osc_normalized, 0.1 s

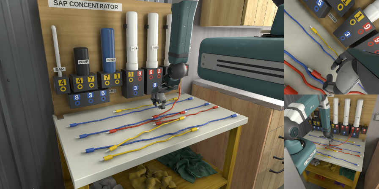R 559 -24 48, 0 -5 -100, 100 0 0, 8, tips 18 31 106, 18 63 108, 7 44 74. Camera -136 478 404, 82 -48 -32, -51 -86 1

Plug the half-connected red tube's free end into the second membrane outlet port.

[0.003, 0.019, -0.045, 0.021, -0.003, -0.015, 0.84, 0.000, 0.000, 0.000, 0.000, 0.000, 0.000, 0.000, 0.000, 0.000]
